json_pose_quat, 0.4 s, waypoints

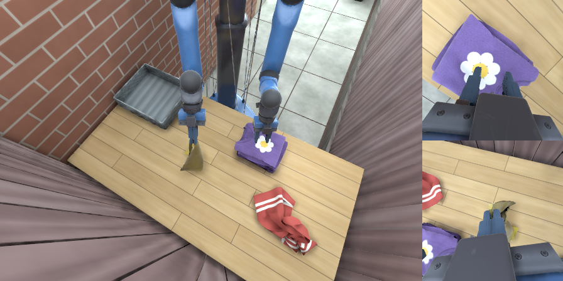R 607 -175 286, 59 -2 -80, -4 -100 0, 4. L 544 120 152, 31 0 -95, 0 -100 0, 40. Base. Camera 923 -85 977, -41 -3 -91, 0 100 -3
{"right": {"position": [0.607, -0.175, 0.286], "rotation": [0.005, 0.949, -0.019, 0.313], "gripper": 0.004}, "left": {"position": [0.544, 0.120, 0.152], "rotation": [0.001, -0.988, 0.001, -0.157], "gripper": 0.040}, "base": [0.000, 0.000, 0.000]}

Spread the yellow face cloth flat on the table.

{"right": {"position": [0.608, -0.159, 0.289], "rotation": [0.000, 0.947, -0.003, 0.323], "gripper": 0.000}}
